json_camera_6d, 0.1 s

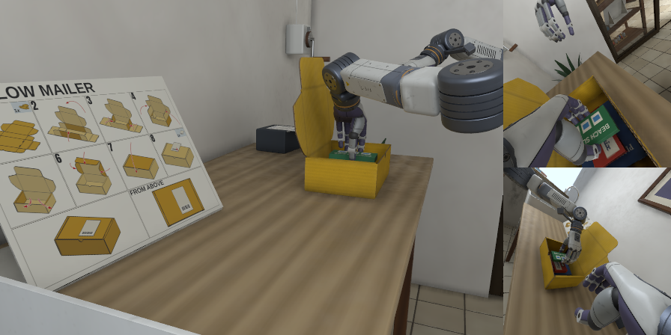R 433 -196 1249, -28 96 9, -86 -20 -47, 40, tips 15 19 124, 21 74 125, 4 74 125, -13 75 122, -28 77 109. L 255 -36 1090, 0 97 24, -40 22 -89, 51, tips 15 -13 124, 21 -79 126, 4 -79 125, -12 -79 122, -27 -75 109. Base. Camera 1079, 0 -97 -24
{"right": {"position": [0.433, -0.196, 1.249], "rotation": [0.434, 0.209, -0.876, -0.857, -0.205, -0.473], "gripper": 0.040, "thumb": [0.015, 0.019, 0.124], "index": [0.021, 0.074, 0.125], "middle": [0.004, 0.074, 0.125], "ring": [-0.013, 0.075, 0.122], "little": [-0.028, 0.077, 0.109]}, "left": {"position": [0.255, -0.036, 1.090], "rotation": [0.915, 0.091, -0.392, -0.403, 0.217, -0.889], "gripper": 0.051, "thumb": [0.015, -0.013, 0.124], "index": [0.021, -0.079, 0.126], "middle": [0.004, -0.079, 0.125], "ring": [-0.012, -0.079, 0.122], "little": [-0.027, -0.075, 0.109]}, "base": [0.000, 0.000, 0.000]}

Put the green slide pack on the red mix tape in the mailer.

{"right": {"position": [0.434, -0.196, 1.249], "rotation": [0.434, 0.210, -0.876, -0.857, -0.205, -0.474], "gripper": 0.040, "thumb": [0.015, 0.018, 0.124], "index": [0.021, 0.074, 0.125], "middle": [0.004, 0.074, 0.125], "ring": [-0.013, 0.075, 0.122], "little": [-0.028, 0.077, 0.109]}, "left": {"position": [0.255, -0.016, 1.094], "rotation": [0.915, 0.094, -0.392, -0.403, 0.217, -0.889], "gripper": 0.036, "thumb": [0.016, -0.035, 0.120], "index": [0.021, -0.068, 0.124], "middle": [0.005, -0.071, 0.124], "ring": [-0.013, -0.076, 0.122], "little": [-0.027, -0.075, 0.109]}, "base": [0.000, 0.000, 0.000]}
